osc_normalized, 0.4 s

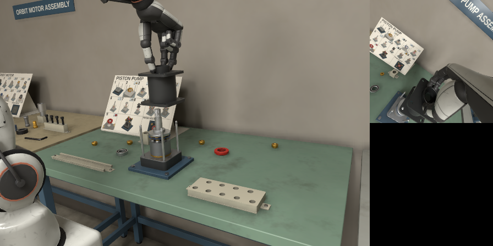R 565 -38 354, 0 0 -100, 100 -3 0, 50, tips 22 34 176, 34 104 178, 8 106 178, -15 61 79, -31 59 72. Base. Camera -209 -585 432, 82 49 -28, 50 -86 -5

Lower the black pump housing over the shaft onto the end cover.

[-0.035, 0.136, -0.187, 0.001, -0.009, 0.013, 0.49, 0.000, 0.000, 0.000, 0.000, 0.000, 0.000, 0.000, 0.000, 0.000, 0.000, 0.000, 0.000, 0.000, 0.000, 0.000, 0.000, 0.000, 0.000]
